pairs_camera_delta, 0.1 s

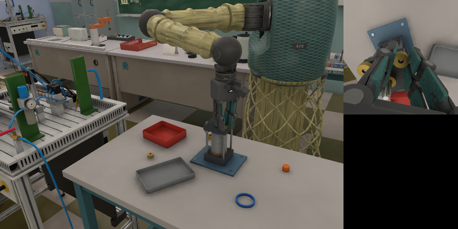R 171 25 933, 5 90 43, -93 20 -30, 22. Base. Camera 607, -5 -90 -43

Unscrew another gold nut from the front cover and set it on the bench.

position x=+1 y=+0 z=-1 rotation rx=+0.0 ry=+0.4 rz=+0.2 grip=+15 | base forward=+0 left=+0 turn_left=+0.0
